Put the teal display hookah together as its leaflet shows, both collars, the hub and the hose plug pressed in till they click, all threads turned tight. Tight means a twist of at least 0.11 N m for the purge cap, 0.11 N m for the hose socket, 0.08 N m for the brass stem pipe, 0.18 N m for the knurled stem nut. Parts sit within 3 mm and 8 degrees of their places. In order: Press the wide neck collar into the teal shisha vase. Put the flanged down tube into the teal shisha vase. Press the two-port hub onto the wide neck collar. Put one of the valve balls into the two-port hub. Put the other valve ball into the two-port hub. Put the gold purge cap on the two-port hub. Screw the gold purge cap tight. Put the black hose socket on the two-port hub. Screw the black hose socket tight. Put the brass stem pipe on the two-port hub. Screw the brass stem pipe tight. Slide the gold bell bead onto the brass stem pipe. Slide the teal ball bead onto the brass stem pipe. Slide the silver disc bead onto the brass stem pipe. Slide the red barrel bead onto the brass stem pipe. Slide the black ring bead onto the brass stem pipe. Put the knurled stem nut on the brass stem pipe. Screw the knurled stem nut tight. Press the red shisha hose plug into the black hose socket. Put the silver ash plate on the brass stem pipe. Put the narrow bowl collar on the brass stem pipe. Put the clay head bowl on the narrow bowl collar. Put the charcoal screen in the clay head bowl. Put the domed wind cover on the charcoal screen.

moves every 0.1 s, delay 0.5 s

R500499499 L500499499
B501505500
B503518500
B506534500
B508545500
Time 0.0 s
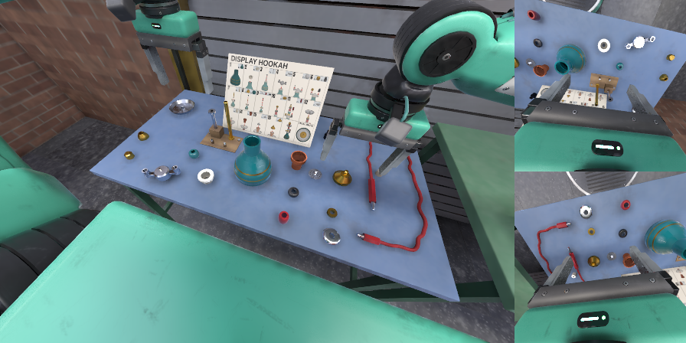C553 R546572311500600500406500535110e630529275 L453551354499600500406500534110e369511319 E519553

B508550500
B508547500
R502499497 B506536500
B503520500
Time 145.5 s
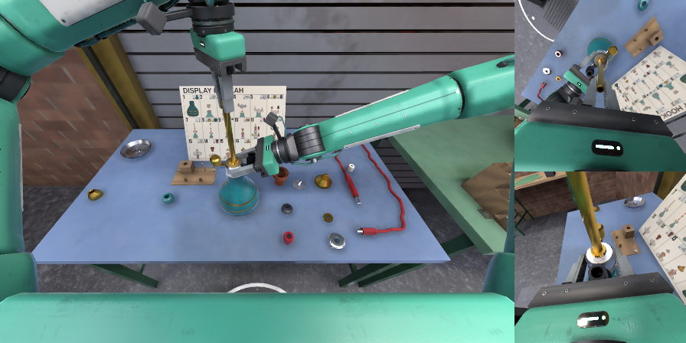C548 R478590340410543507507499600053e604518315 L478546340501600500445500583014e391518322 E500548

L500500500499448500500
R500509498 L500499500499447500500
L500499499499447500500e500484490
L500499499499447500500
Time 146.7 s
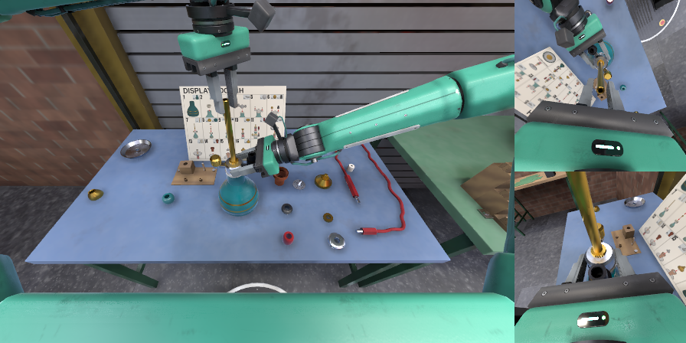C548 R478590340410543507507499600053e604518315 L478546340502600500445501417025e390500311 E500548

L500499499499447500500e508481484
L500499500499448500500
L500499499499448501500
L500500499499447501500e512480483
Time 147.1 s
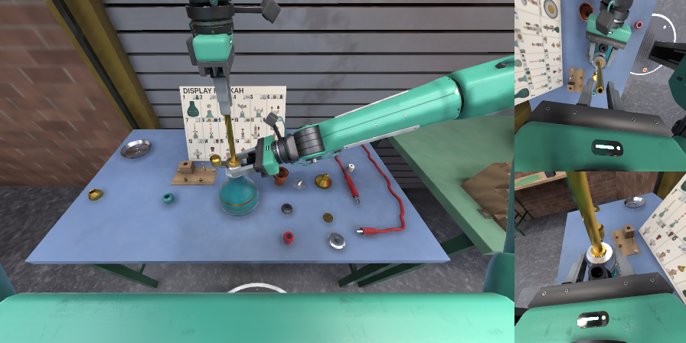C548 R478590340410543507507499600053e604518315 L478546340501600499520499402025e392492305 E500548

L500500500500447501500
L500499500500447500500
L500499500499447500500e508490491
L499500499499447500500e503498499
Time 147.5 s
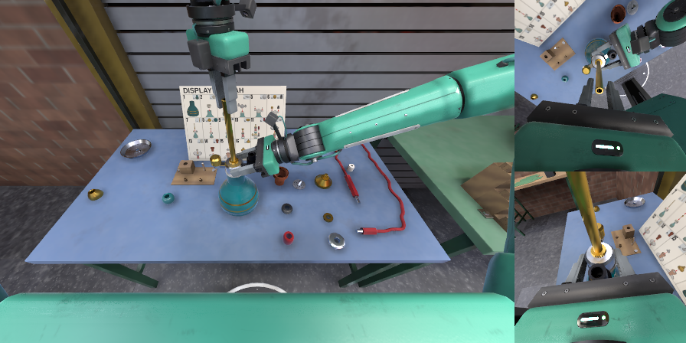C548 R478590340410543507507499600053e604518315 L478546340502600499583498444025e395484298 E500548

L499500500499447500500e500502503
L499500500499448500500e498504505
L500499500499449501500e500502503
L500500499499458501500e500502503
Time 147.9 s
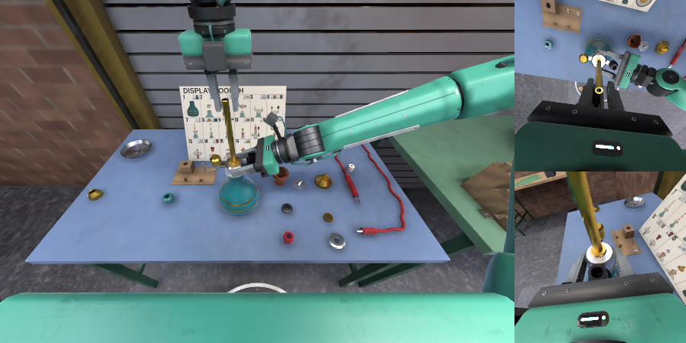C548 R478590340410543507507499600053e604518316 L478546340502600500598498518025e400476291 E500548

L500499499499471500474
L499500499500495500500e497505506
L499499499500518500500e493511511
L499499500500537500500
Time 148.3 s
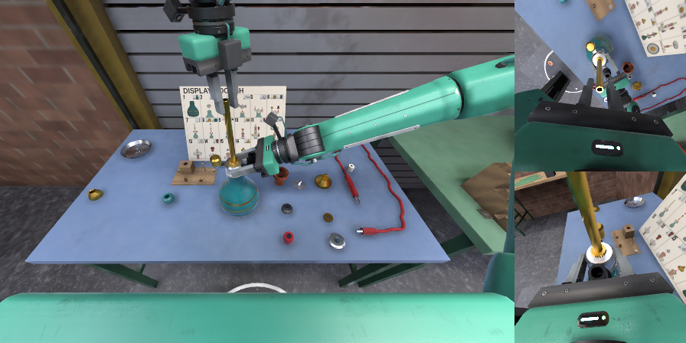C548 R478590340410543507507499600053e604518315 L478546341502600500557499582025e399477292 E500548

L500499500501548499500
L500499500501553499500
L500499500502553499500e490519517
L500499500502553498500
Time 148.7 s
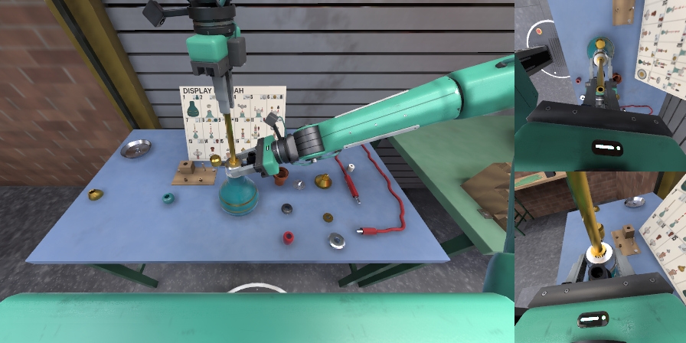C548 R478590340410543507507499600053e604518316 L478546340502600500533500594015e398479294 E500548

L500499501501551498500
L501499501501539498500e494515511
L501499501501525498500
L501499501501519498500
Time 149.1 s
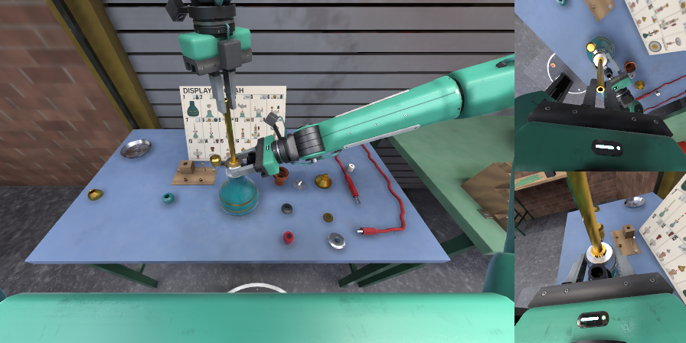C548 R478590340410543507507500600053e604518315 L478546340501600499586500551015e394487301 E500548

L501499501501517498500
L501499501501517498500
L501499501501517498500
L502499501501518498500
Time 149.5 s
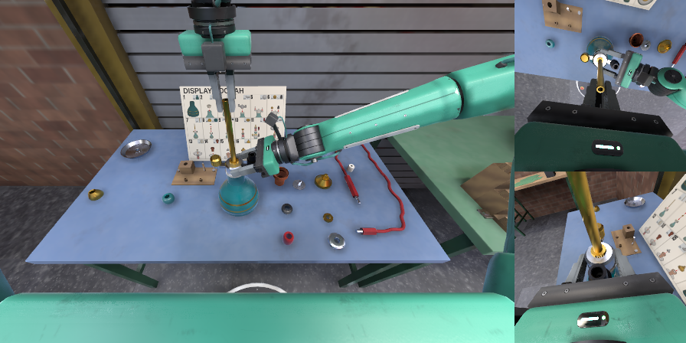C548 R478590340410543507507500600053e604518315 L478546340500600499599500489015e392493306 E500548

L502499500501518498500
L502499500500517498500
L502499501500517498500e498505503
L502499500500517498500
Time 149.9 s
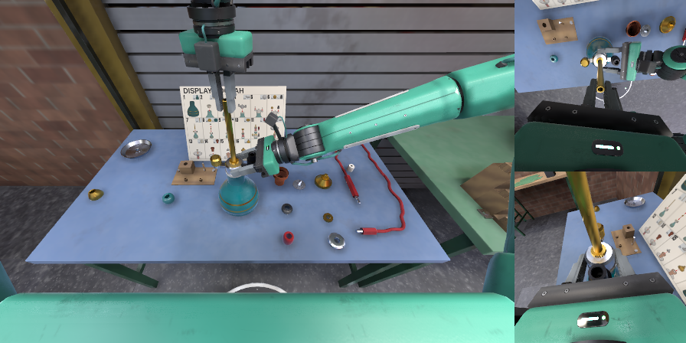C548 R478590340410543507507500600053e604518315 L478546340500600499593499464015e391496308 E500548

L502499500500520498500
L502499500500532498500
L502499500500545498500
L502499500500551498500e498518512
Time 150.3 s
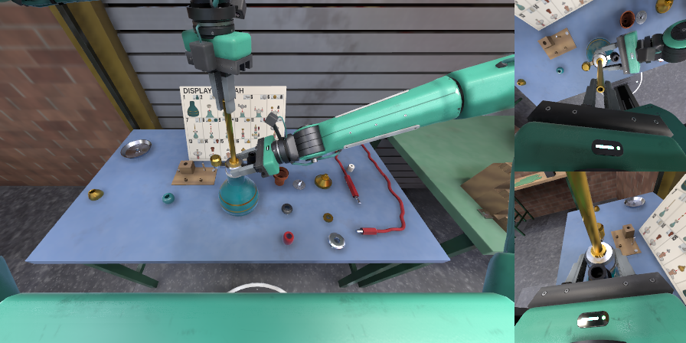C548 R478590340410543507507500600053e604518315 L478546340500600500581500441015e391498310 E500548

L502499500500553498500
L502499500501553498500
L502499499501553499500e500518511
L501499499501553499500
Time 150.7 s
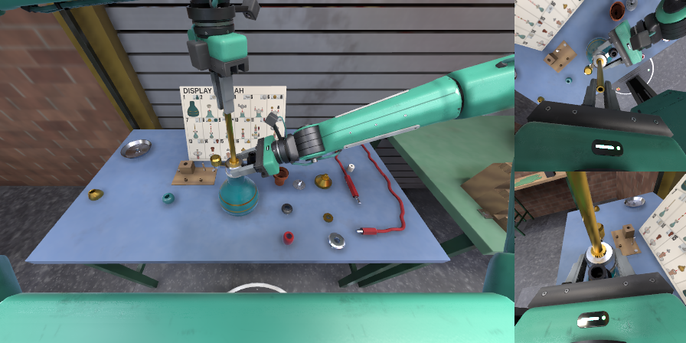C548 R478590340410543507507500600053e604518315 L478546340500600500551500414015e390503313 E500548

L501499499501553499500e502515509
L502499499501553499500e501505503
L502499499501553499500e501503502
L501499499501553499500e500502501
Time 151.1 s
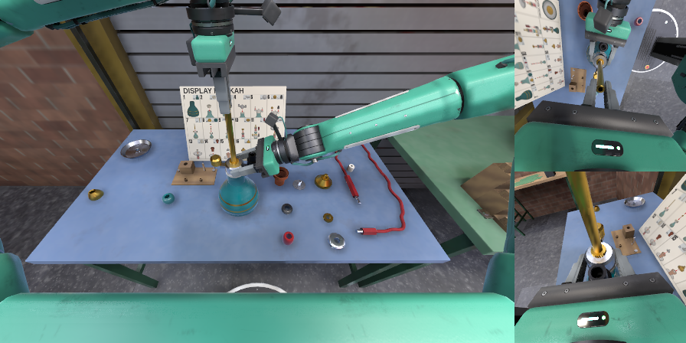C548 R478590340410543507507499600053e604518315 L478546340501600500477500403015e390510317 E500548

L501499499501554498500e499502501
L501499498502554498500e499503501
L501499499502553498500e499501500
L501499499501552498500
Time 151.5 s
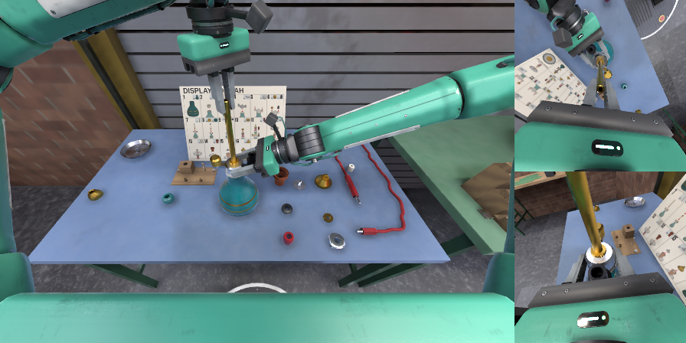C548 R478590340410543507507499600053e604518315 L478546340501600499415500447015e390514320 E500548

L500499498501550499500e500512506
L500499499500535499500
L500499498500519499500
L500499498500511499500
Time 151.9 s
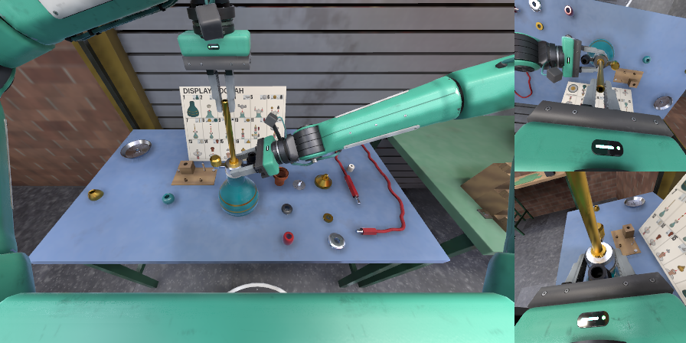C548 R478590340410543507507499600053e604518315 L478546340501600500403501523015e390514320 E500548

L499499499500509499500
L499499499499509499500
L499499499499509499500
hold
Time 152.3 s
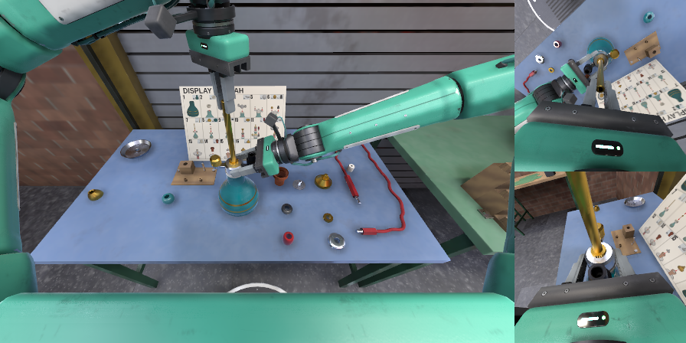C548 R478590340410543507507499600053e604518315 L478546340501600500433501574015e391517322 E500548

hold
hold
L499499499499489499511e498496497
L499499499499476499500
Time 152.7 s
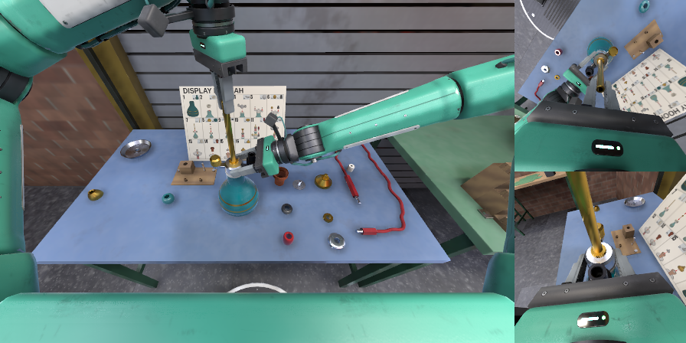C548 R478590340410543507507499600053e604518315 L478546340501600500444500583015e391519322 E500548

L500499499499461499500
L500500499498450500500e498486492
L500500499498446500500
R500509498 L500499500499446500500
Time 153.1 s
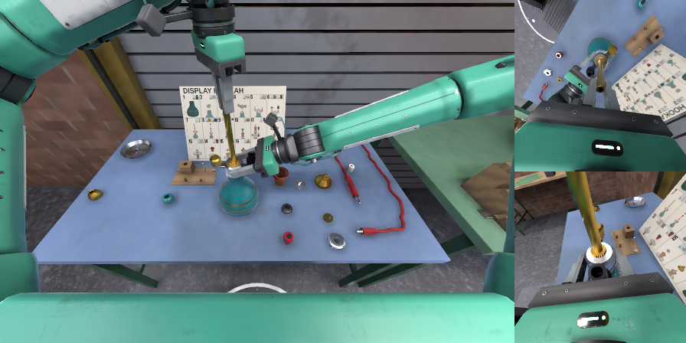C548 R478590340410543507507499600053e604518315 L478546340501600500446501584015e391518322 E500548

L500499500499446500500e500483490
L500500499499445500500
L500500499499445500500
L500499500499444500500e501482489
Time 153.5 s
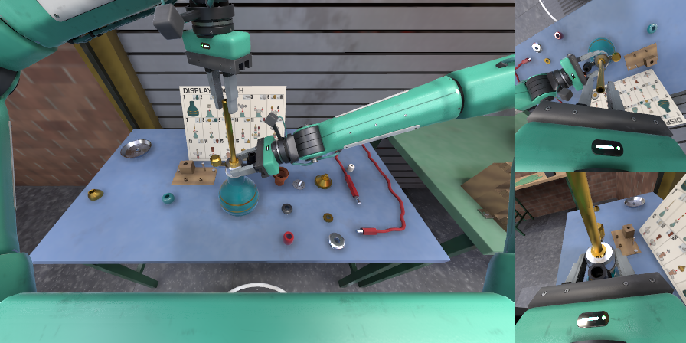C548 R478590340410543507507499600053e604518315 L478546340502600499407502538026e390513319 E500548

L499499500499444500500
L499499499499445501500e503481487
L500500499499445500500
L501499499499445500500e505482487
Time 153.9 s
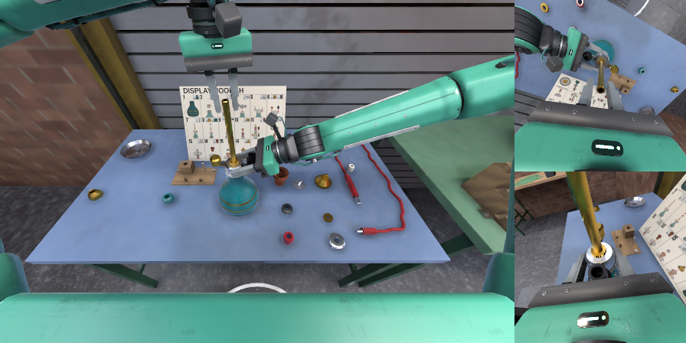C548 R478590340410543507507499600053e604518315 L478546340502600500409502460026e389506315 E500548

L500500500499445500500
L500500500499447500500e506481486
L500500499499457500500
L499499499500470500474
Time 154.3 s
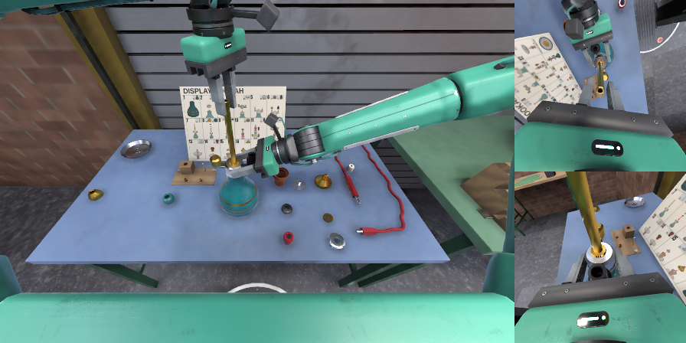C548 R478590340410543507507499600053e604518315 L478546340501600500467500406026e390497309 E500548

L499499500500495500500
L499499500500518500500
L500499499500534500500e497512510
L500499499500542499500
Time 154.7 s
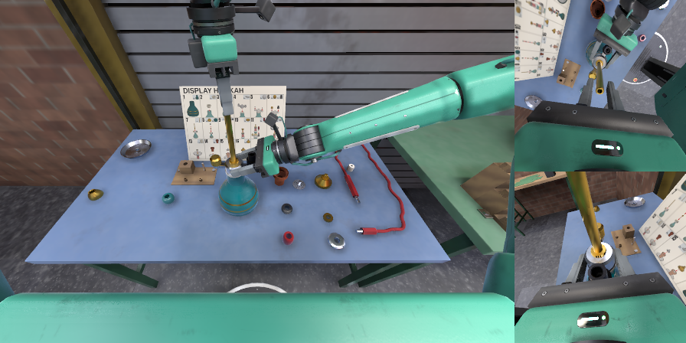C548 R478590340410543507507499600053e604518315 L478546340502600500543499410026e392490303 E500548

L500499499500544499500
L500499499500545499500e496517513
L500499499501545499500
L500499499501545499500
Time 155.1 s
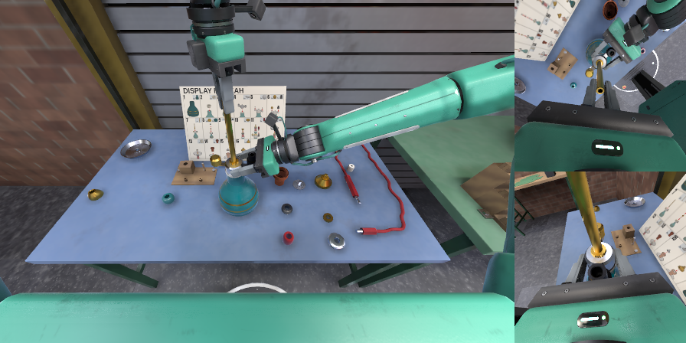C548 R478590340410543507507500600053e604518315 L478546340501600500542499409015e392491304 E500548

L500499500501545499500e498516511
L500499500501543499500
L500499500501534499500
L500499500501524499500
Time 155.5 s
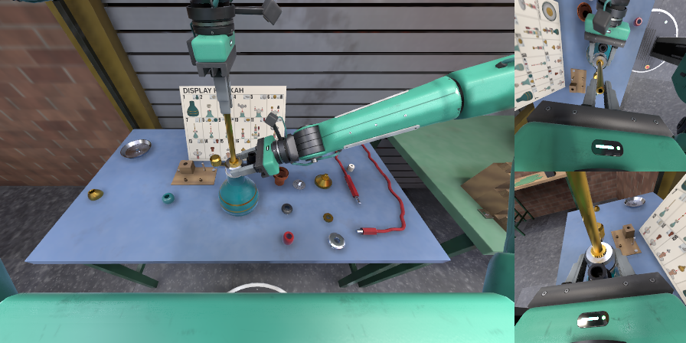C548 R478590340410543507507499600053e604518315 L478546340501600499478500402015e390498309 E500548

L500499500501520499500e499506504
L500499500501519499500
L500499500501518499500
L500499500501518499500
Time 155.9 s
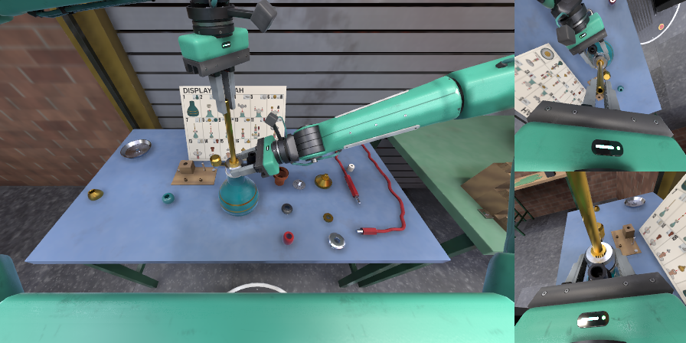C548 R478590340410543507507499600053e604518315 L478546340501600499424500435015e390504314 E500548

L501499500501519499500
L501499500501519499500
L500499500501519498500e499505502
L500499500501519498500
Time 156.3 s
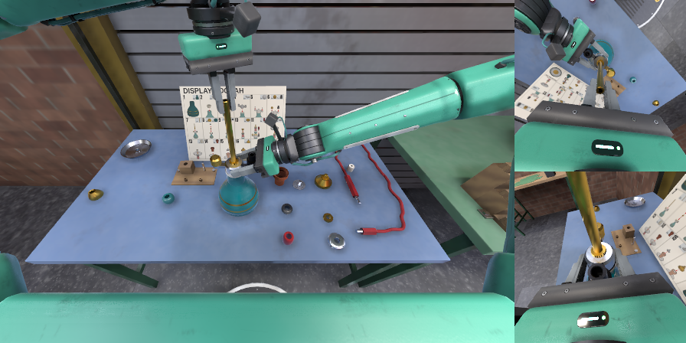C548 R478590340410543507507500600053e604518315 L478546340501600499408500460015e390507315 E500548

L501499500501518498500
L501499500501518499500
L501499500501519498500
L500499500501518498500
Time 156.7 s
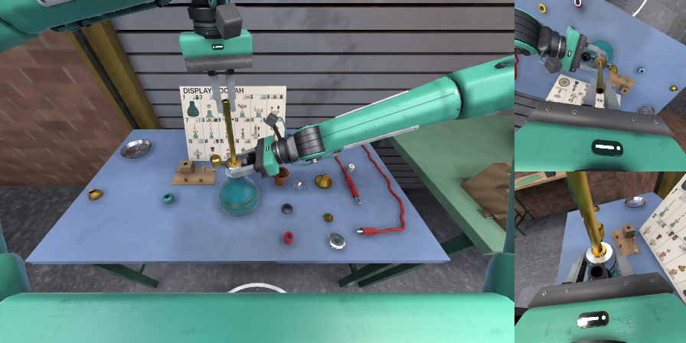C548 R478590340410543507507500600053e604518315 L478546340500600499401500487015e390509317 E500548

L501499500501514498500
L501499500501509498500
L500500499500496500500
hold
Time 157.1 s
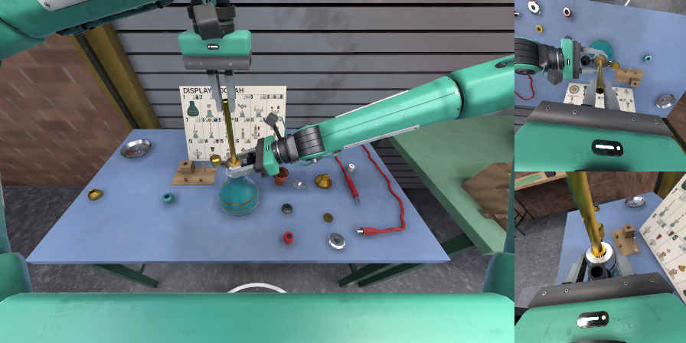C548 R478590340410543507507500600053e604518315 L478546340500600499401501514015e390512319 E500548

hold
hold
hold
L500500500499505500500
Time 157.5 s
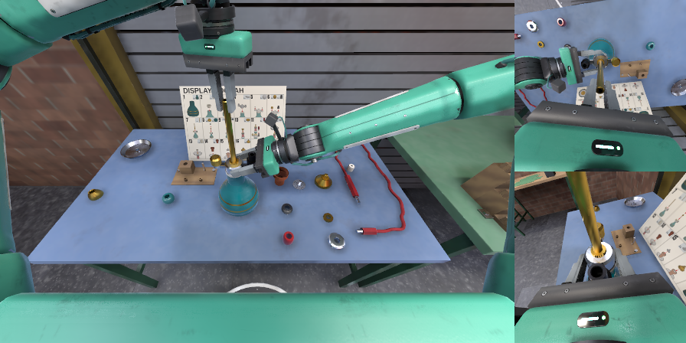C548 R478590340410543507507500600053e604518315 L478546340501600500405501531015e390513319 E500548

L500500500499509500500
L500500499500512499500
L500500499500512499500
R500509498 L500500500500507499500
hold
